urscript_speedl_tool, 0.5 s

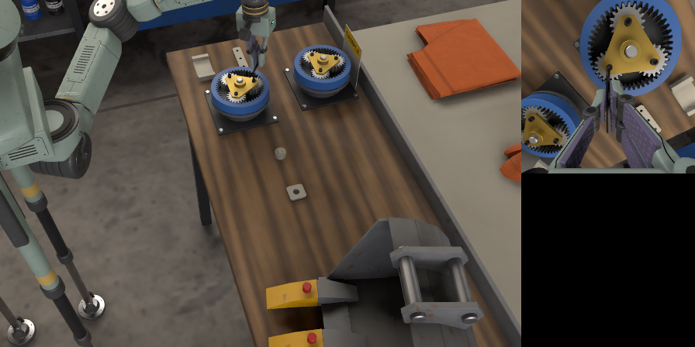R -8 1049 1195, 4 100 -6, -93 6 36, 4. Base. Camera 1181, 0 79 62, 100 0 0

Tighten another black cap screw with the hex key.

speedl(in_tool([0.001, 0.005, -0.013, 0.00, -0.01, -0.16]), a=5)
rq_move(255)
set_base([0.000, 0.000, 0.000])
